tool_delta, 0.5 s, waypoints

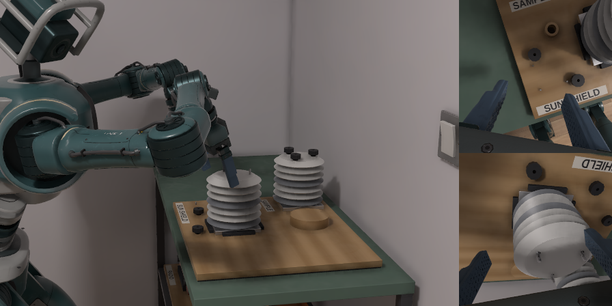R -22 423 1455, 26 94 23, -52 -6 85, 110. L -74 437 1666, 33 94 -7, -34 5 -94, 64. Base. Camera 582, 0 25 97, 100 0 0

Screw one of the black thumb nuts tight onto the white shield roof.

R499421457497500610500 L524493597498500490473 B500500500
